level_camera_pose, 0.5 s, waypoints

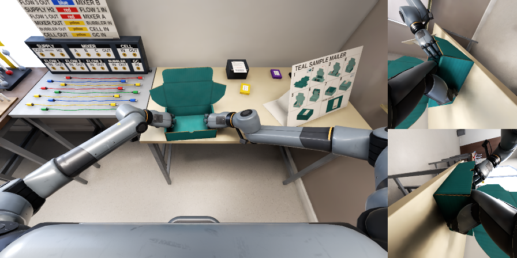R 95 596 462, -3 73 68, -100 1 -5, 4, tips 17 37 122, 24 57 123, 6 58 124, -14 59 120. L -133 596 448, 0 84 54, -100 0 0, 3, tips 18 -40 122, 25 -60 124, 6 -59 124, -14 -58 121. Base. Head 0 55. Camera 1480, 0 82 57, 100 0 0
R524649365497573568400501495004t500500500i500500500m500500500r500500500 L467649362500584554400500500003t500500500i500500500m500500500r500500500 B500500500 E500500

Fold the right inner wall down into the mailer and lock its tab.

R523650367499579561400499499000t504529486i499485493m500492496r500497499 L468649369500579561400500500000t502474487i499518491m500509495r500503499 E501500
